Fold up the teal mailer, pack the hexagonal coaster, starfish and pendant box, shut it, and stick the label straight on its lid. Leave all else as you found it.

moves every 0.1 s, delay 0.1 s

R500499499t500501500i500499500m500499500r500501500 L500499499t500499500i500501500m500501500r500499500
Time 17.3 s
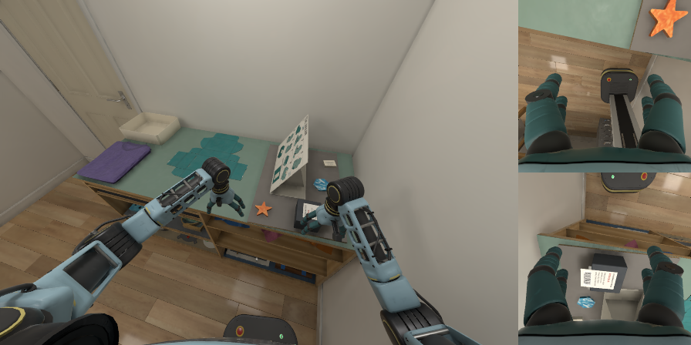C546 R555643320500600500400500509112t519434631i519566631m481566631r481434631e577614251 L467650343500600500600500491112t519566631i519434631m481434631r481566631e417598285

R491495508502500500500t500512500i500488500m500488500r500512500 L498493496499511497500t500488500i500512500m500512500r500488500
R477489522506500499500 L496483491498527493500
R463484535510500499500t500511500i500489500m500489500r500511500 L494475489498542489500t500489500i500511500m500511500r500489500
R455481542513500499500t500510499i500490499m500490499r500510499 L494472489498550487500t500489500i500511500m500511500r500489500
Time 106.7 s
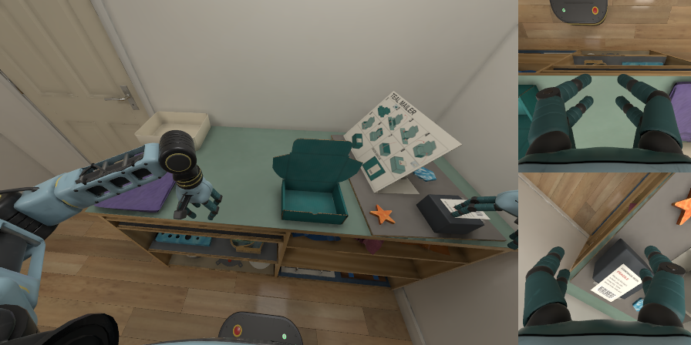C546 R664616310500600500435500576109t519438631i519562631m481562631r481437631e626556243 L459609318500600500400500509034t519525631i519475631m481475631r481525631e391568285

R498498499 L498500498
hold
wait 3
B500496503
L498499499 B499489508
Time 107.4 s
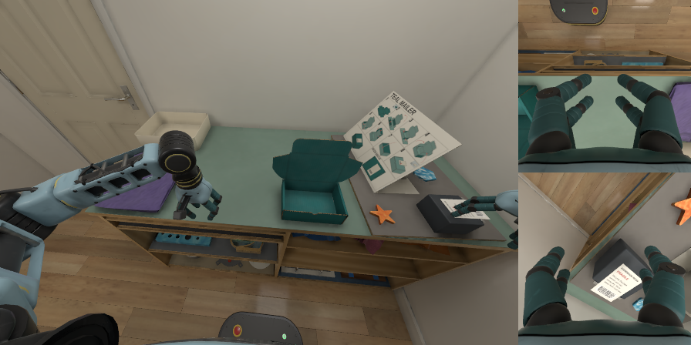C546 R664616310500600500435500576109t519438631i519562631m481562631r481437631e626555243 L459609317500600500400500509034t519525631i519475631m481475631r481525631e391568285

B499480515
B498472521
B498464527
R502501499 B498458532
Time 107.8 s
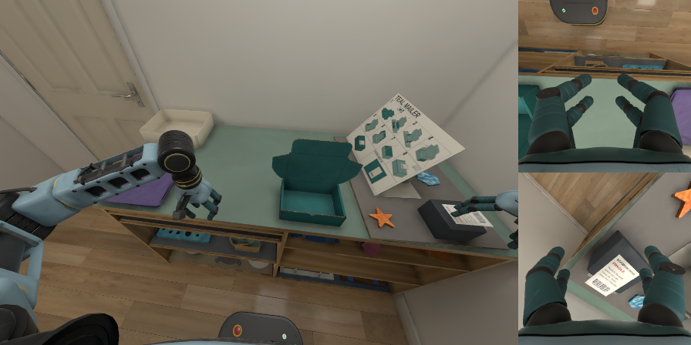C546 R664615310500600500435500576109t519438631i519562631m481562631r481437631e626555242 L459609317500600500400500509034t519525631i519475631m481475631r481525631e391568286

B498452536
B498446540
B498442544
L501500499 B498439546
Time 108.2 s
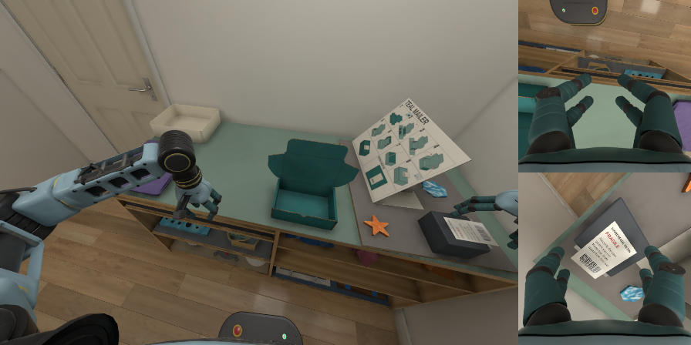C546 R664615311500600500435500576109t519438631i519562631m481562631r481437631e624556242 L459609318500600500400500509034t519525631i519475631m481475631r481525631e390568287

B498437547
B498435548
B498435549
B498437548
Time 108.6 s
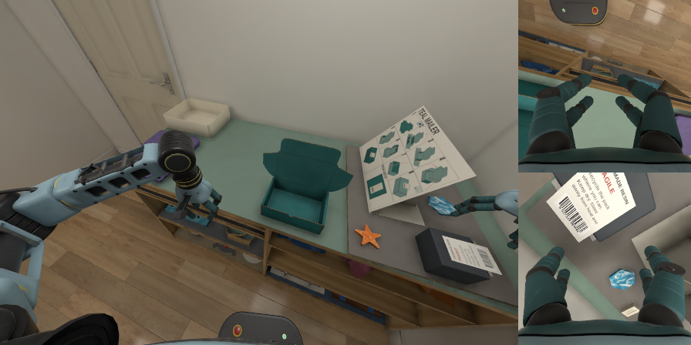C546 R664616311500600500435500576109t519438631i519562631m481562631r481437631e623556242 L459609318500600500400500509034t519525631i519475631m481475631r481525631e389568287

B498439546
B498443543
B498447540
B499453535
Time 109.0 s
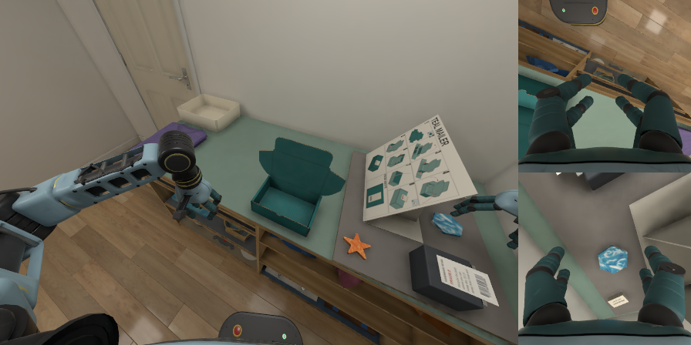C546 R664616311500600500435500576109t519438631i519562631m481562631r481437631e623556243 L458609318499600500400499509034t519525631i519475631m481475631r481525631e388568287

B499459531
B498466526
B498473520
R497498498500500500500 B499482513
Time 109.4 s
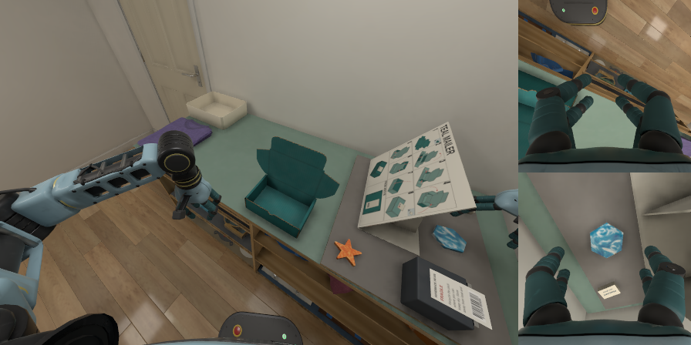C546 R663616311500600500435500576109t519438631i519562631m481562631r481437631e625555243 L458609317499600500400499509034t519525631i519475631m481475631r481525631e390568284

B500490507
hold
hold
hold
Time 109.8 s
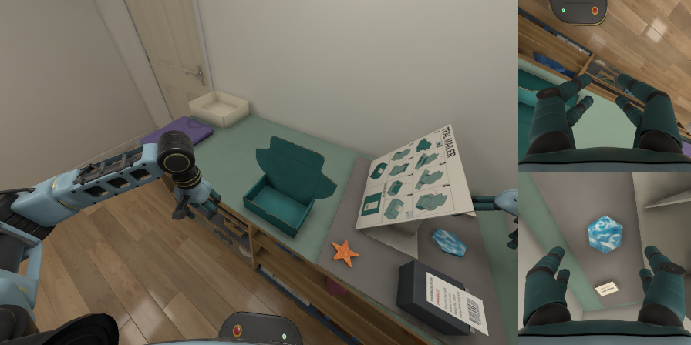C546 R663616311500600500435500576109t519438631i519562631m481562631r481437631e626555243 L458609318500600500400500509034t519525631i519475631m481475631r481525631e390568284

hold
hold
hold
hold
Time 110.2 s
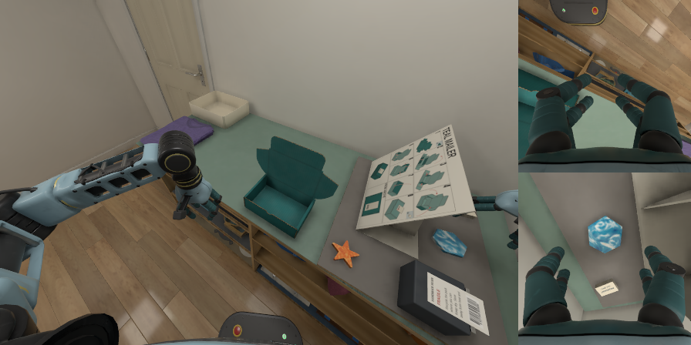C546 R664616310500600500435500576109t519438631i519562631m481562631r481437631e626556244 L459609317500600500400500509034t519525631i519475631m481475631r481525631e391568285

hold
R498522495
R499543491500501500500
R499543491
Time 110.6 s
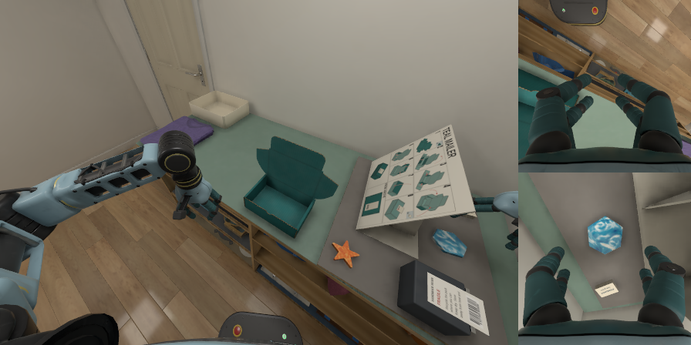C546 R664619310500600500435500576109t519438631i519562631m481562631r481437631e626556244 L459609317500600500400500509034t519525631i519475631m481475631r481525631e391568284

hold
R499507497
hold
hold
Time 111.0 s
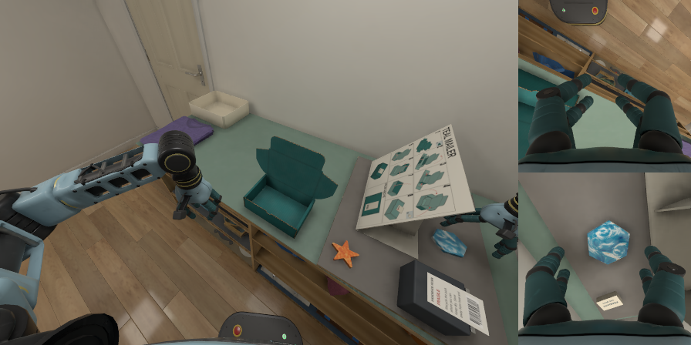C546 R664628308500600500436500577109t519438631i519562631m481562631r481437631e626558243 L458609317500600500400500509034t519525631i519475631m481475631r481525631e391568284

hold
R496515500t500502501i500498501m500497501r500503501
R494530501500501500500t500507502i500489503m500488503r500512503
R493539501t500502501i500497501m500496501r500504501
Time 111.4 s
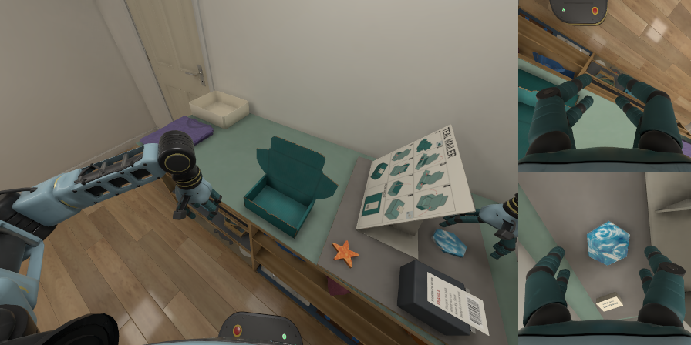C546 R663631308500600500436500577107t519438632i519561632m481561631r481438631e626558243 L459609317500600500400500509034t519525631i519475631m481475631r481525631e391568285

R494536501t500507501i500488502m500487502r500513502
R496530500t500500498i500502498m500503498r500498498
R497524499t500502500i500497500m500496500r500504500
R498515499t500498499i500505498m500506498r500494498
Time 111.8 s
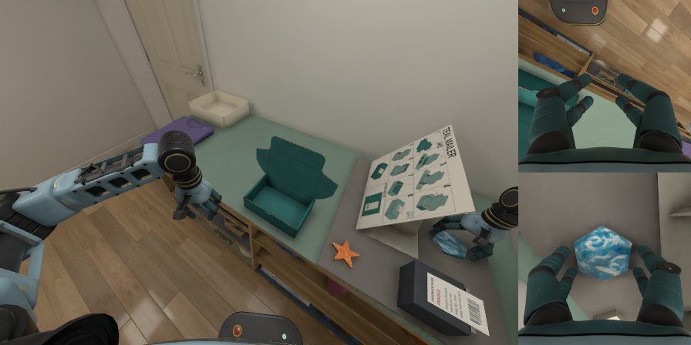C546 R662643309499600500436500577094t519444632i519554633m481553633r481447633e625562246 L459609317500600500400500509034t519525631i519475631m481475631r481525631e391568284

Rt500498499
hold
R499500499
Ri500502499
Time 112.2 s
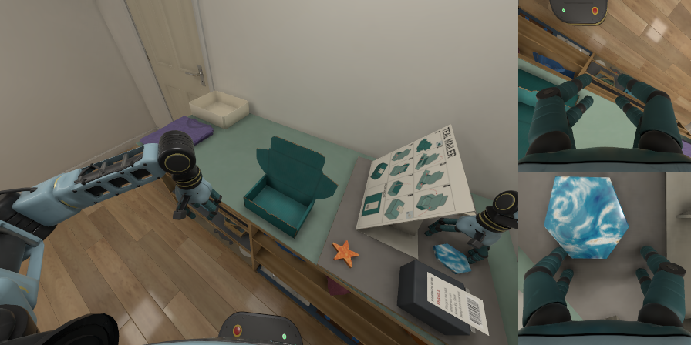C546 R662646309500600500436500577100t519441631i519557632m481557631r481443631e624564248 L459609317500600500400500509034t519525631i519475631m481475631r481525631e391568285

Rm500502499r500498499
R498499496500498499500
R495497492500493499500i500502498
R493497488500488500500i500502499
R491499486500485500500i500501499r500501500
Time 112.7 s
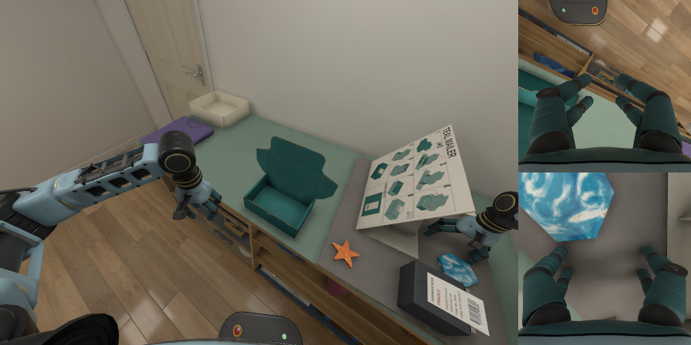C546 R661646308500600500435500576101t519441631i519559631m481559631r481441631e625563246 L459609317500600500400500509034t519525631i519475631m481475631r481525631e391568284

R491500488500487500500i500500501m500499500
R494501492500491500500i500499501
hold
hold
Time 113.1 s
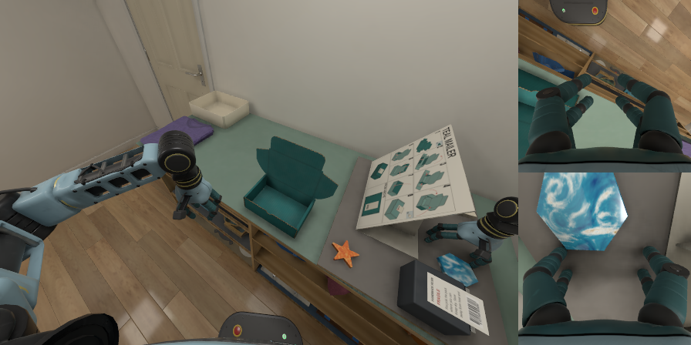C546 R659646305501600500424501565102t519441631i519559631m481558631r481442631e626561241 L459609317500600500400500509034t519525631i519475631m481475631r481525631e391568285

R499499499
Ri500499500
R498497498t500499500i500501500m500502500r500498500
R496488493500495500500
R494478486500489500500
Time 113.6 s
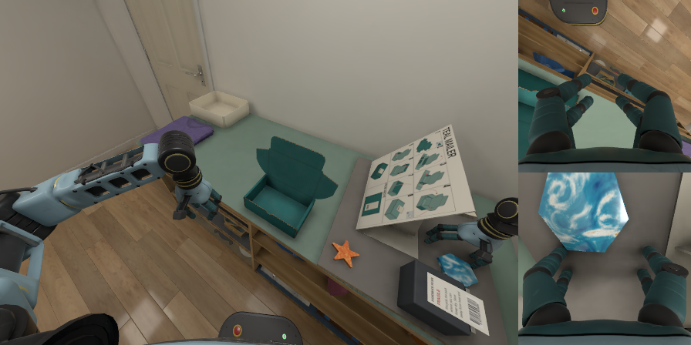C546 R659645304500600500423500564102t519441631i519559631m481559631r481441631e626561241 L459609317500600500400500509034t519525631i519475631m481475631r481525631e391568284

R490475476500481500500
R487478469500475500500
R484483464500471501500
R484487464500470501500
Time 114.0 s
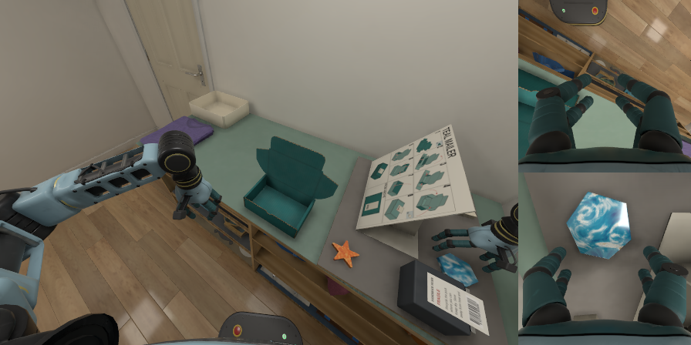C546 R656638297501600500411501546104t519440631i519560631m481560630r481440631e627555233 L459609317500600500400500509034t519525631i519475631m481475631r481525631e391568285

R488492473500478501500
R493495484
hold
R498499498
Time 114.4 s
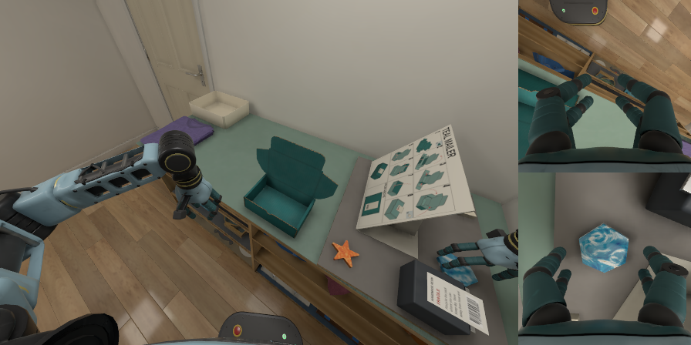C546 R653636289500600501403500524104t519440631i519560631m481560630r481440631e627549224 L459609318500600500400500509034t519525631i519475631m481475631r481525631e391568285

hold
hold
R499505499t500501500i500499500m500499500r500501500
R499512498
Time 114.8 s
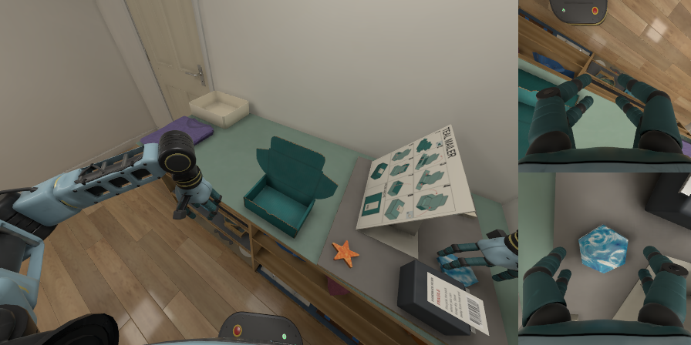C546 R652636289500600500403500524104t519440631i519560631m481560630r481440631e627549223 L459609318500600500400500509034t519525631i519475631m481475631r481525631e391568285

R499517498
R499519498
R499519498
R499518498
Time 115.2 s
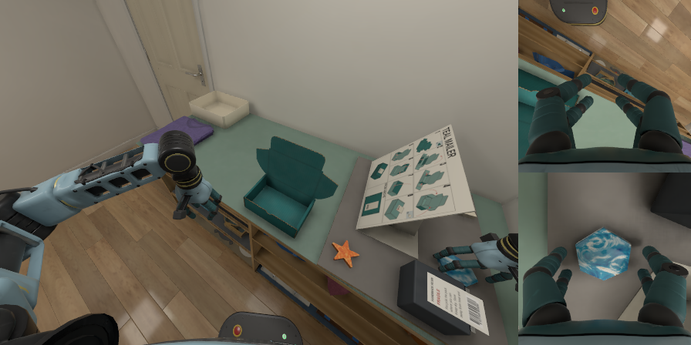C546 R652641288500600500403500524102t519441631i519559631m481559631r481441631e627550225 L459609318500600500400500509034t519525631i519475631m481475631r481525631e391568285

R498512498
R499506498
hold
hold
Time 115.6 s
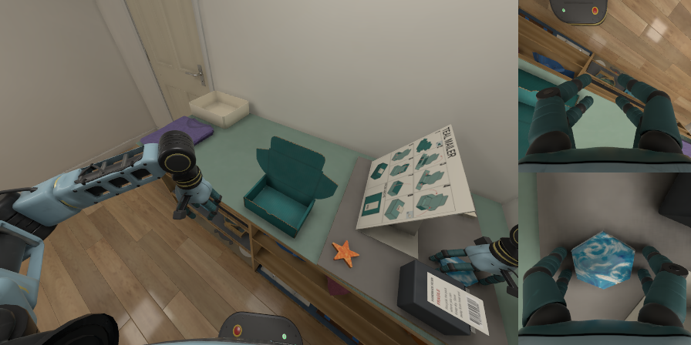C546 R652646288500600500403500524102t519441631i519559631m481559631r481441631e627552226 L459609318500600500400500509034t519525631i519475631m481475631r481525631e391568285

hold
Rt500513500i500488500m500487500r500513500
R499500500
Rt500512500i500488500m500487500r500513500
Ri500495500m500494500r500506500
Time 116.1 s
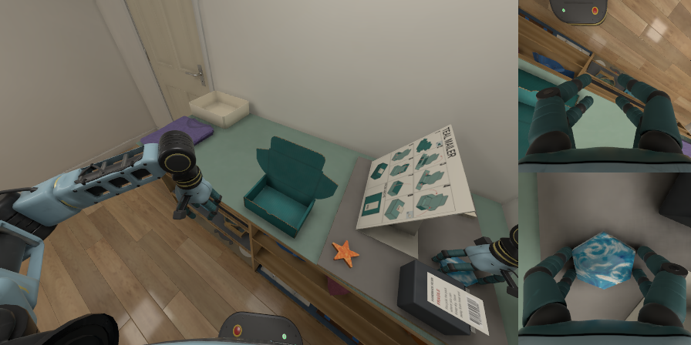C546 R652646288500600500403500524084t519451631i519551631m481549631r481450631e628552226 L459609318500600500400500509034t519525631i519475631m481475631r481525631e391568285

Rt500499500i500495500m500499500r500501500
R499500499t500504501i500494501m500493501r500506501
Rt500509501i500488501m500486501r500513501
Rt500514500i500481500m500480500r500521500
Rt500514500m500480500
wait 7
R499493499
R499481499
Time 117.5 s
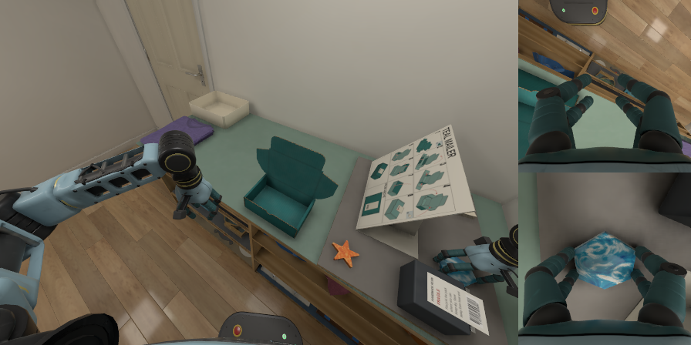C546 R652646288500600500403500524079t519453631i519548631m481547631r481453631e628552226 L459609318500600500400500509034t519525631i519475631m481475631r481525631e391568285

R497465498
R494451496e498486480
R487443492e496485475
R480440486500502500500
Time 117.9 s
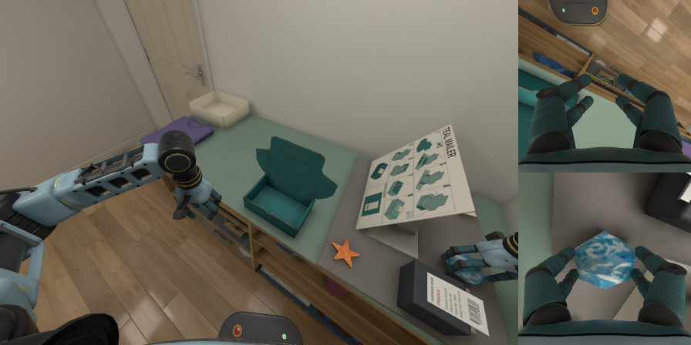C546 R651634288500600501403500524078t519453631i519548631m481547631r481453631e627548222 L458609318499600500400499509034t519525631i519475631m481475631r481525631e391568285

R469443479499503500500
R459448472499506501500
R449456468499508501500
R441465467500510501500
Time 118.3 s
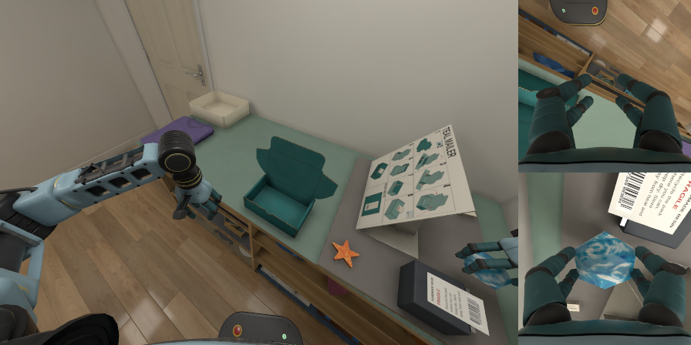C546 R641616281501600501404501528078t519453631i519548631m481547631r481453631e624541211 L459609318499600500400500509034t519525631i519475631m481475631r481525631e391568285

R435474473500512501500
R431482483500513501500
R429489498499514502500e499499497
R429495513499514502500e511508518
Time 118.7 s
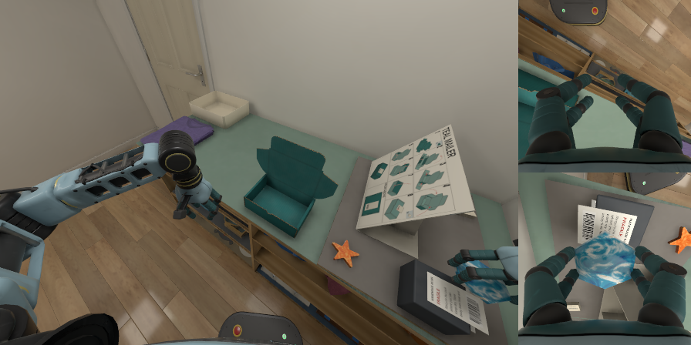C546 R621607274502600501409501541078t519453631i519548631m481547631r481453631e618535199 L459609318500600500400500509034t519525631i519475631m481475631r481525631e391568285

R430499526499512502500e522519538
R431503535500510501500
R432505540500508501500
R433507543
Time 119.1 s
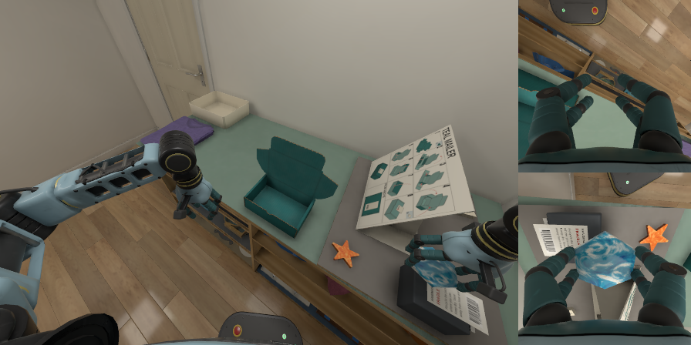C546 R598608282501600500415501553078t519453631i519548631m481547631r481453631e623539208 L459610318499600500400500509034t519525631i519475631m481475631r481525631e391568285

R434507544501504501500
R434508545501503501500
R434508545
R435509546501502501500
